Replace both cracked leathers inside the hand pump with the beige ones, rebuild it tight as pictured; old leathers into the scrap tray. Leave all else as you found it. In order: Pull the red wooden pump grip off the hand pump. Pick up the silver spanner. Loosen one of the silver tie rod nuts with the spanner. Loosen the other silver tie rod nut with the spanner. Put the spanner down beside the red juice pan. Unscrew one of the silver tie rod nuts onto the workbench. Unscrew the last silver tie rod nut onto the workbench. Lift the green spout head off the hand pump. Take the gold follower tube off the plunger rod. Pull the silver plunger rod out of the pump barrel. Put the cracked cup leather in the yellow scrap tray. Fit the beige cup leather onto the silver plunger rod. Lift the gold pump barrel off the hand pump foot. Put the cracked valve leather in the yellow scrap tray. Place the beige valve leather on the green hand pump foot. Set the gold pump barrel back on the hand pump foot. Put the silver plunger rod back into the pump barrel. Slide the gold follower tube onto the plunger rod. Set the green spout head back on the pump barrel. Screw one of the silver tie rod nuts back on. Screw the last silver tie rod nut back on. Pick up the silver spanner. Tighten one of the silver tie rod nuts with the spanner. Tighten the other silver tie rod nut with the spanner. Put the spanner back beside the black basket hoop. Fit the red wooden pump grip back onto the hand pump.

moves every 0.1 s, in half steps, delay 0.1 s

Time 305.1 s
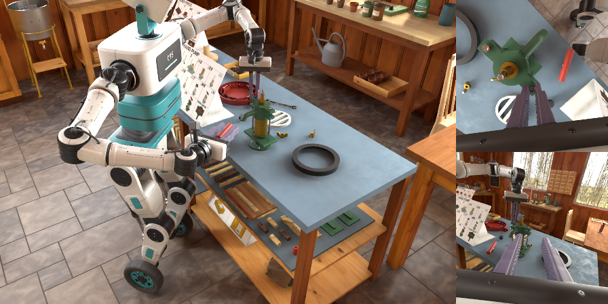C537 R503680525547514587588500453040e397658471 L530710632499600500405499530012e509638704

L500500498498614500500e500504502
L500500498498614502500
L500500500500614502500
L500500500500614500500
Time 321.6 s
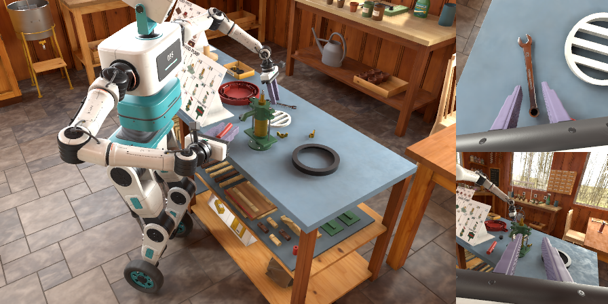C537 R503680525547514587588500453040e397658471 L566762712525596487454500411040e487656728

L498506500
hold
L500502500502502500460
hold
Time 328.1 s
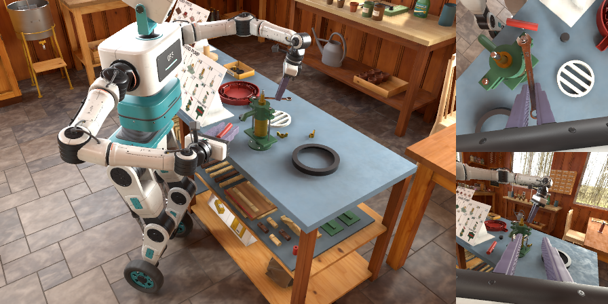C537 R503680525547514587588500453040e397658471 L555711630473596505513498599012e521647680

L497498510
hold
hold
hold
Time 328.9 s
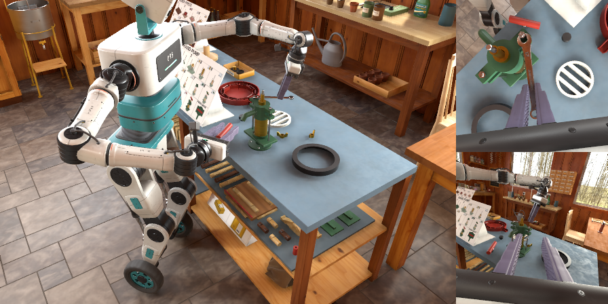C537 R503680525547514587588500453040e397658471 L560710632471596501507500600012e521647678

L508442505500496496500
L491434507502486496500e492464517
L466446519507456493500e480468562
L447464529509424489500e466480599
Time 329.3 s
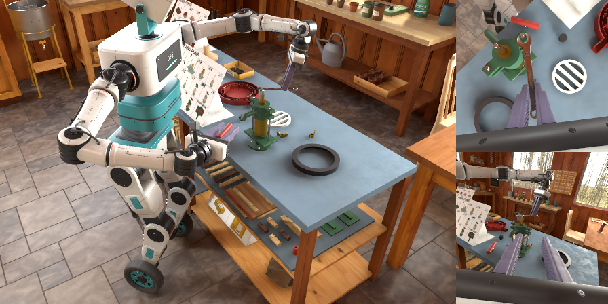C537 R503680524547514587588500453040e397658471 L560698634475597500497499600012e519640684

L434480538505410488500e453494616
L428488539503408490500e445500609
L426490539501408492500e438504600
L428490537499408494500e433508592
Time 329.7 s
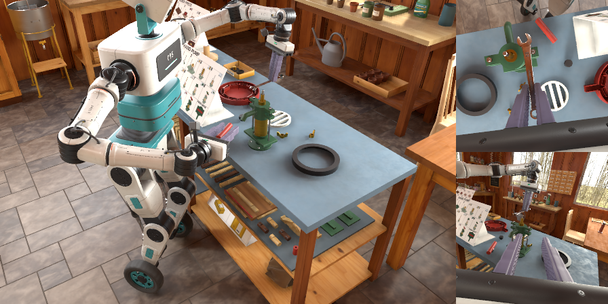C537 R503680525547514587588500453040e397658471 L547694641486599493442498581012e510639703

L428492537494410497500e430512582
L430494539492410499500
L434500536490408501500
L441506530488408501500
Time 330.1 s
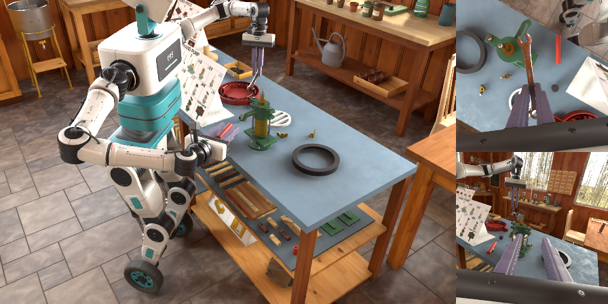C537 R503680525547514587588500453040e397658471 L530692650501599483401504516012e490644726

L449512527486414503500
L460518522484426502500
L468526519490456503500
L475534514
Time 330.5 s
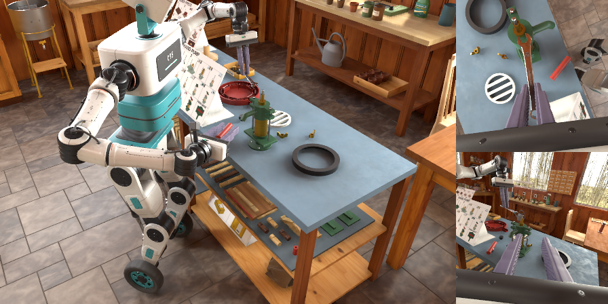C537 R503680525547514587588500453040e397658471 L519695655513596477410501457012e474651735

L483544508
L491546505
L496528504
L498508500
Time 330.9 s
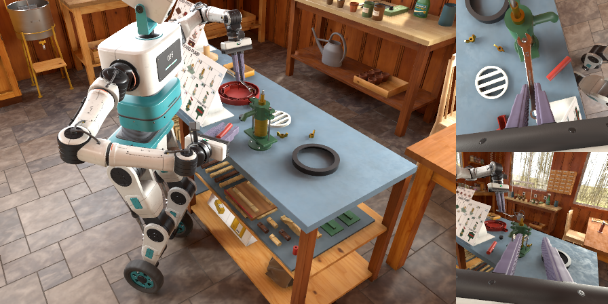C537 R503680524547514587588500453040e397658471 L516705657512597477411500455012e469652736

hold
hold
L497522506
L493542509498502500500
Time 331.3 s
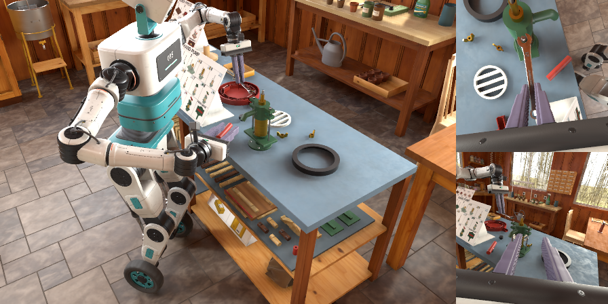C537 R503680524547514587588500453040e397658471 L516705657512597477410500455012e469652736

L500532502
L509508489
L516500481
L516500483
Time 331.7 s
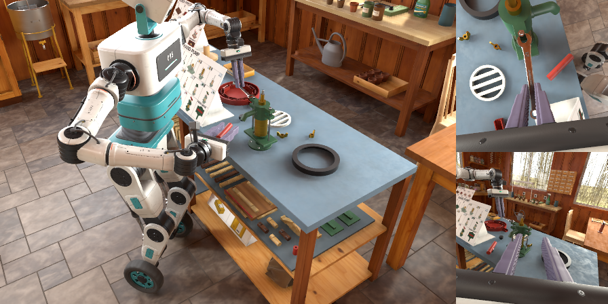C537 R503680525547514587588500453040e397658471 L517711657512596476410500456012e470652736

L507500491
L502498496
hold
hold
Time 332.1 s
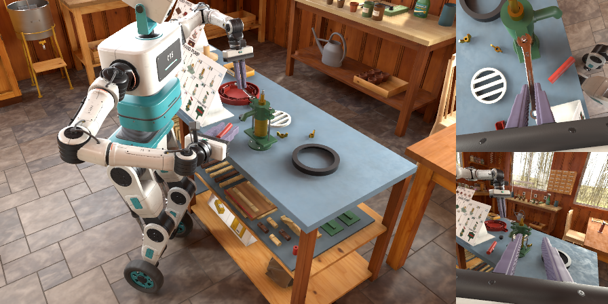C537 R503680525547514587588500453040e397658471 L518711655511597476410500456012e472652735

L506498499
L512498501498502498500
L525498506498514498500
L539498510498526498500
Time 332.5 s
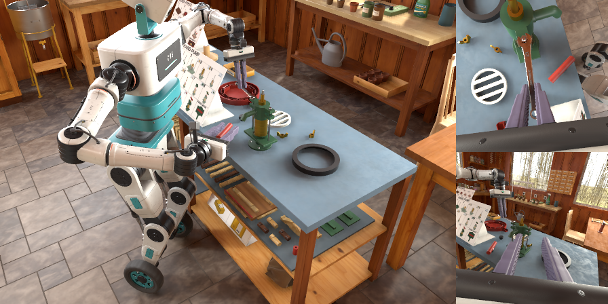C537 R502680525547514587588500453040e397658471 L519711656509596475408499462012e472652735

L547498511500534496500
L550498507501534494500
L550498503501534494500
L550498501499534492500
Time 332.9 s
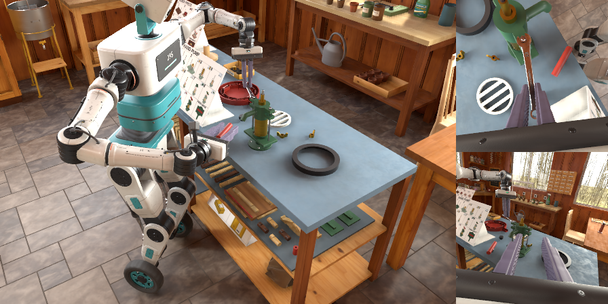C537 R502680525547514587588499453040e397658471 L526711658500596474401497488012e478651733

L551498497499534492500
Re500500498 L551498493499534492500e536486479
L551498489499534492500
L552496487497532492500
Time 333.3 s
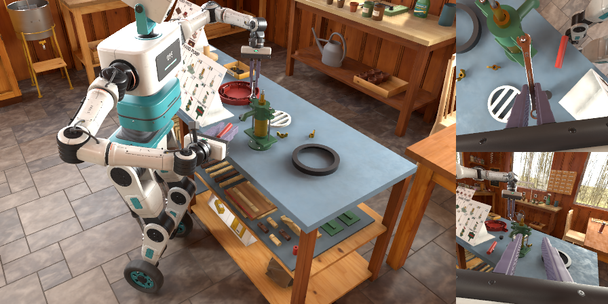C537 R502679525547514587588499453040e397658471 L532711658493596474401497513012e484649730

L544498486497526492500
L538496486497518492500
L529496487497508492500
hold
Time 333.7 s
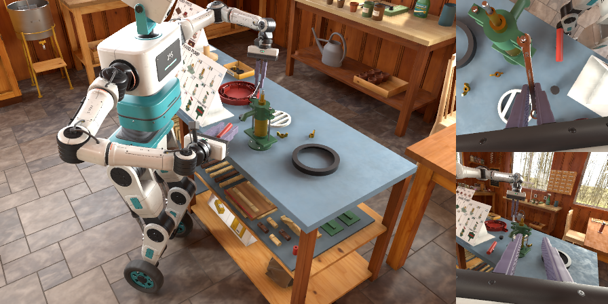C537 R502679525547514587588499453040e397658471 L537711657488596476405496531012e491648725

hold
L521496490497500492500
L523496488497502492500
L525498486497506492500
L527498487497508492500
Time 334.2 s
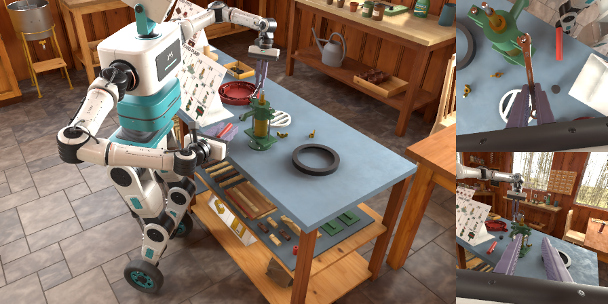C537 R502679525547514587588499453040e397658471 L538711657488596476406497534012e492647724

L528496485497508492500
L526496484497506492500
L526496484495506493500
L526496484495508493500
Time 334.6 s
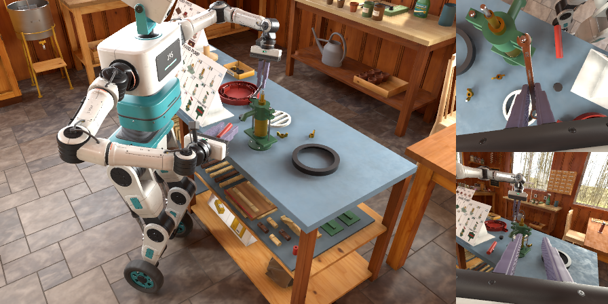C537 R502679525547514587588499453040e397658471 L539711656486596477409497540012e494647722

L526496482495508491500
L526496482495508491500
L526496482495508493500
L526496482495508493500
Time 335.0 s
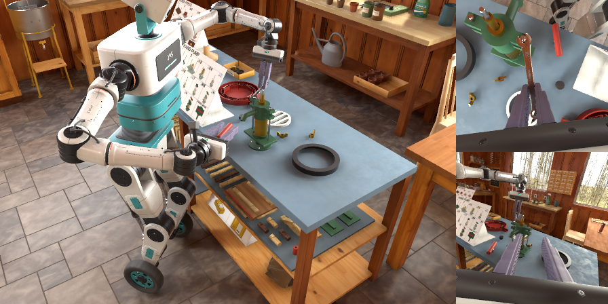C537 R502679525547514587588499453040e397658471 L541711655485596478412497547012e496647720

L526496480495508493500
L526496480495508491500
L526496480495508491500
L524496480495508493500
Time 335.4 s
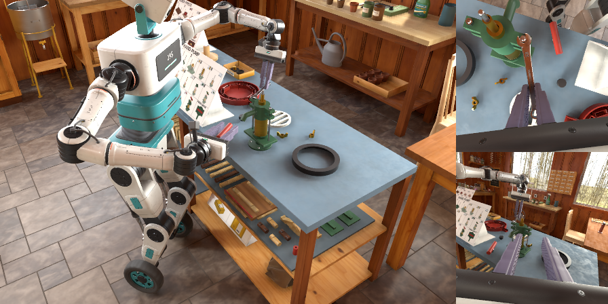C537 R502679525547514587588499453040e397658471 L543711654483596479415497553012e499646718

L524496478495508493500
L524496478495508493500
L524496478495508493500
L524496478495508493500
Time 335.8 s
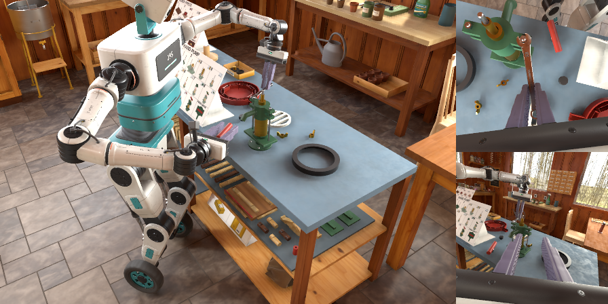C537 R502679525547514587588499453040e397658471 L544711654481596480419496559012e501646716

L524496478495508491500
L522496476495508491500
L522496476495508493500
L522496476495508493500
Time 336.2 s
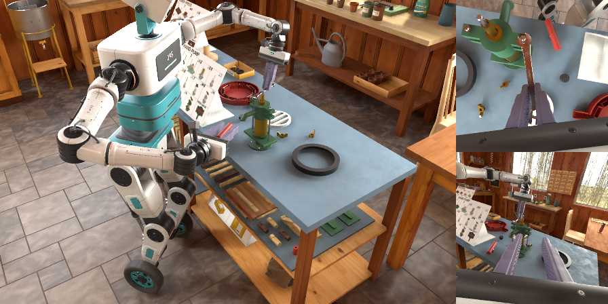C537 R502679525547514587588499453040e397658471 L546711653480596482423496564012e503646714

L522496476495508493500
L523496474495508493500
L523496474493508493500
L521496474493508493500
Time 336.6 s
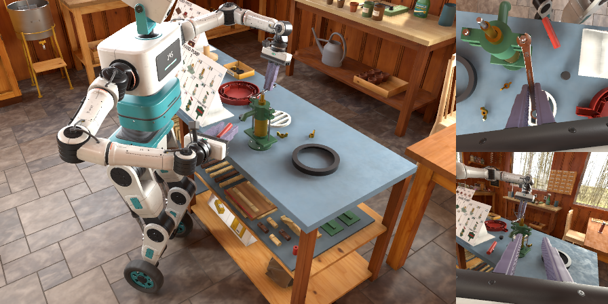C537 R502679525547514587588499453040e397658471 L547711651479596483428496569012e505646711

L521496474493508493500
L521496472493510493500
L521496472493510493500
L519496472493508493500
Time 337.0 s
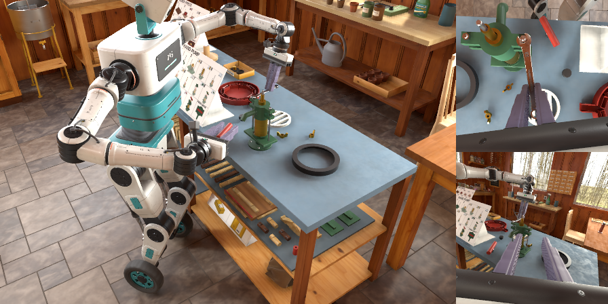C537 R502679525547514587588499453040e397658471 L548712650477596485433496574012e507646709

L519494472493508493500
L521494470493512491500
L523494468493512491500
L502500496500496500500
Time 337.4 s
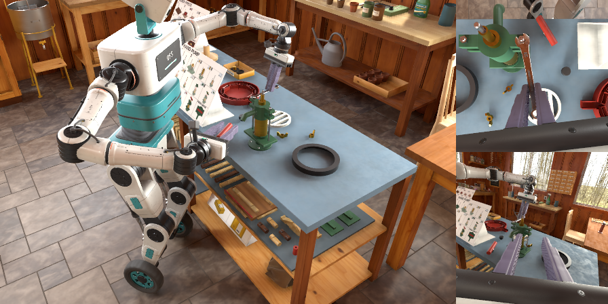C537 R502679525547514587588499453040e397658471 L548712650476596487436494577013e508646707

hold
hold
L505500492496502498500
R502500500 L505500494
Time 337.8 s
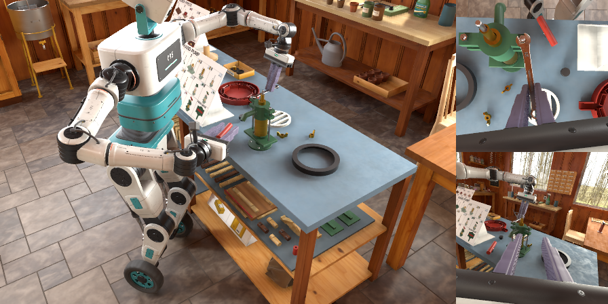C537 R502680524547514587588500453040e397658471 L548712650476596487434493575012e508646708

hold
L502498496494498495500
L498494498491492491500
L496492500489490489500
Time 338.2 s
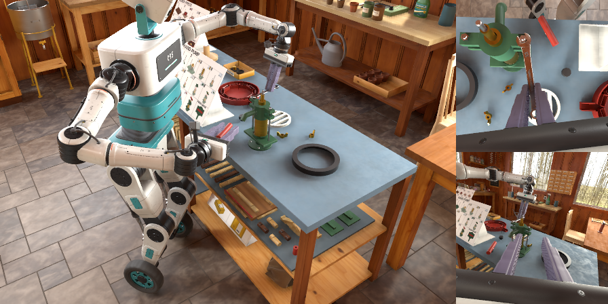C537 R503680525547514587588500453040e397658471 L548712650479596484432497573012e506646711

L498494500493492493500
L504496504
R500502498 L514498519
L521488530
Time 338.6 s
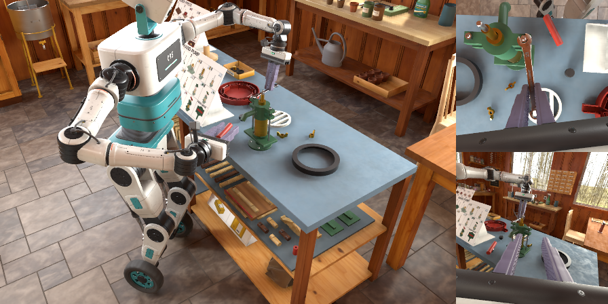C537 R503680524547514587588500453040e397658471 L549711652482596481430501571012e503647714

L517470528
L508442517
L501414506
L500406500
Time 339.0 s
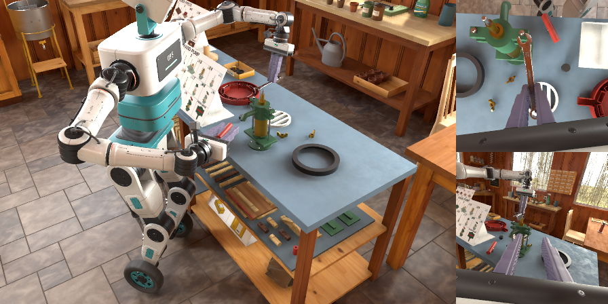C537 R503680525547514587588500453040e397658471 L551701656483596480429502570012e502645714

L498418496
L497438488502494502500e508470485
L496454478508476503500
L493468469514452505500
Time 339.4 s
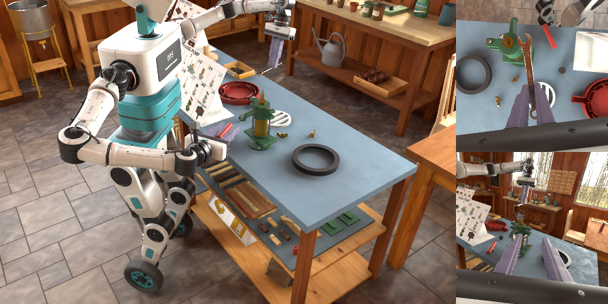C537 R503680525547514587588500453040e397658471 L551684654483597481423499564012e504637711

L490480457520430506500
L489492447524416506500
L486504436524408504500
L483516426522406502500e518474458
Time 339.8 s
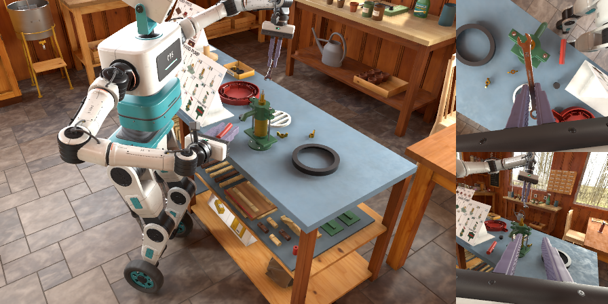C537 R503680525547514587588500453040e397658471 L548682642489599490401489507012e508633704

L482524420518406500500e519470452
L480528420516406498500
L481528424517406496500
L483528428515406493500
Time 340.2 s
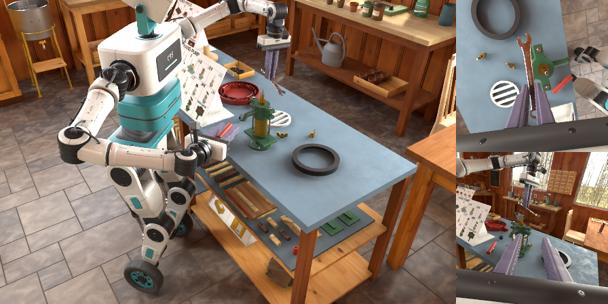C537 R503680525547514587588500453040e397658471 L544688625495600499421495439012e513627692

L485528430513406491500
L483528430513406489500
L483528428511404489500e508476416
L485528428510404485500
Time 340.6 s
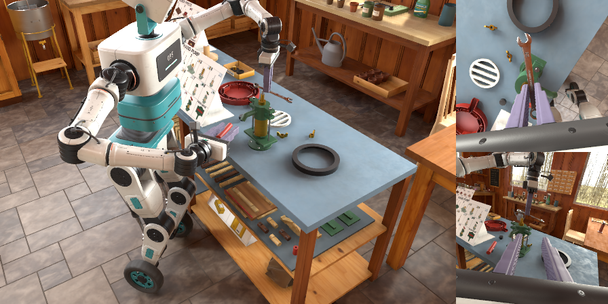C537 R503680525547514587588500453040e397658471 L541693611499600507473507404012e516624679

L485526430508406483500
L483526430506408480500
L483528430504408478500
L483528428504406476500
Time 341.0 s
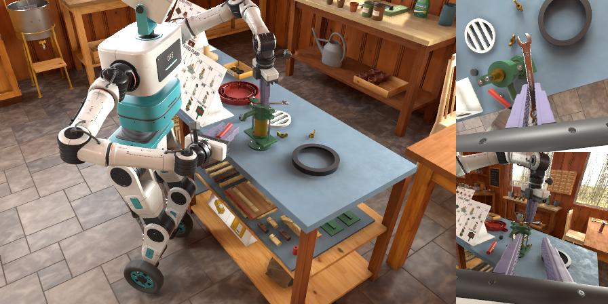C537 R503680525547514587588500453040e397658471 L537700593506598516552511415012e515620654

L485526430502406476500
L488520443500426480500
L493510471499464488500
hold
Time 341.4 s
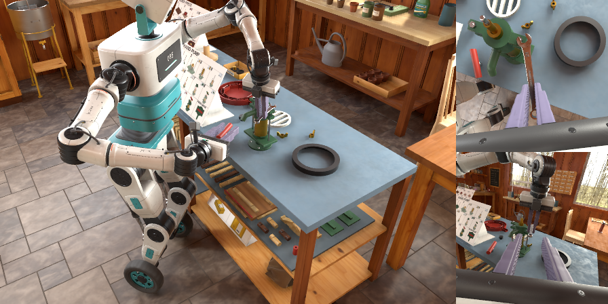C537 R503680524547514587588500453040e397658471 L534705581510597522588502453012e512621638

hold
hold
L500500500
L500502500502498500500
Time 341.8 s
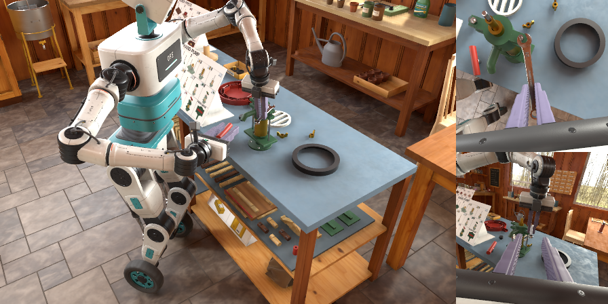C537 R503680524547514587588500453040e397658471 L535705582510597522588501453012e512621638

L498522496504496498500
L495542491504496496500
L498532502502498496500
L500510516
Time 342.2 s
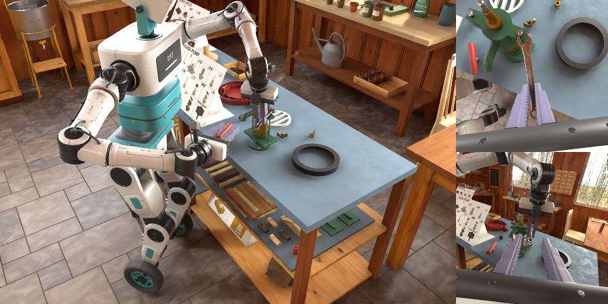C537 R503680524547514587588500453040e397658471 L534711581511596525589501455012e512624635

L504500522
L506500525
L503500514
hold
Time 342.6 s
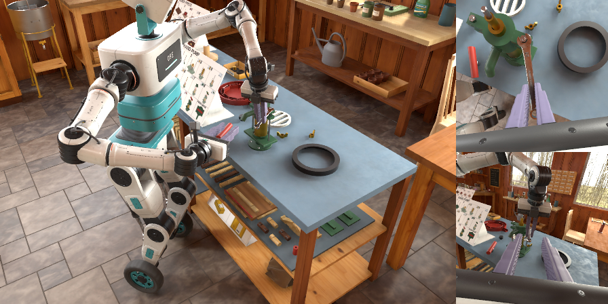C537 R503680525547514587588500453040e397658471 L535711585511596524589501455012e513623638

L502500502502498500500
L502500502
hold
L498500504500502500500
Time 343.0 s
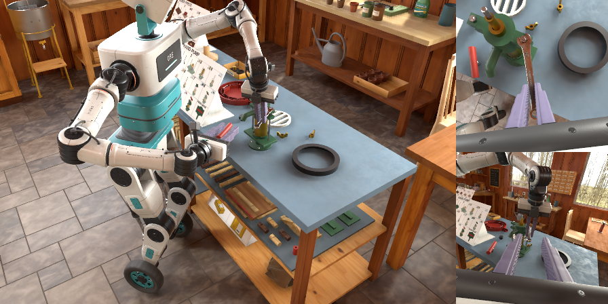C537 R503680524547514587588500453040e397658471 L535711585511596524590501456012e513623638

L485500513500518500500
L472500521500538500500
L463498531502548502500
L462498537504552502500e500474542
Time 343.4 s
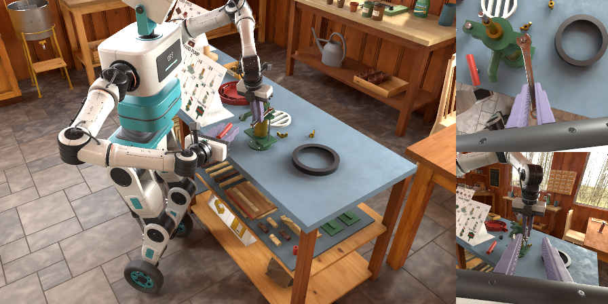C537 R503680524547514587588500453040e397658471 L530711588517596520577499436012e513619645

L466498541504552502500e500476544
L469500545504552500500
L473500550506552501500
L477500552506550501500
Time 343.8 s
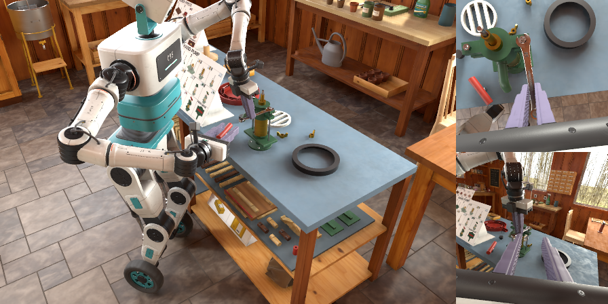C537 R503680524547514587588500453040e397658471 L524711594524596512551498414012e513616653

L483500553506550501500
L489500555506550501500
L494500558506550501500
L498500558506550501500
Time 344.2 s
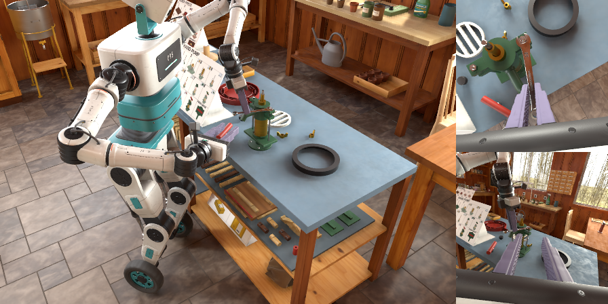C537 R503680524547514587588500453040e397658471 L520711604527596501510498401012e513615672

L505500557506548499500
L507500549506540499500e486504563
L507500527
L504500504506498499500
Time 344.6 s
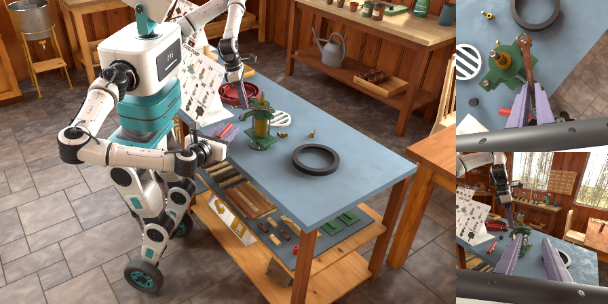C537 R503680524547514587588500453040e397658471 L520711611526596494483498401012e511617685

L502500498506492497500
hold
hold
L484498494502494500500
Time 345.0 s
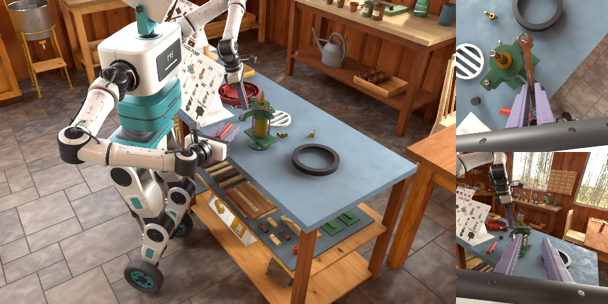C537 R503680525547514587588500453040e397658471 L520711611527596497486501401012e511616682

L465496489502490500500
L463482490
L476464496
L493448493498494502500
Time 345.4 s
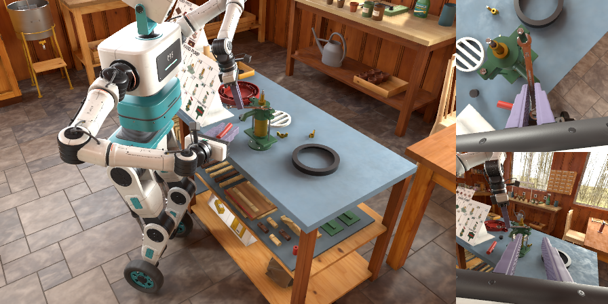C537 R503680524547514587588500453040e397658471 L514707609527596499490502400012e510613677

L506446484498484502500
L524466462500458504500e495480449
L540494442499430506500e503488406
L547512430500416502500e509504388
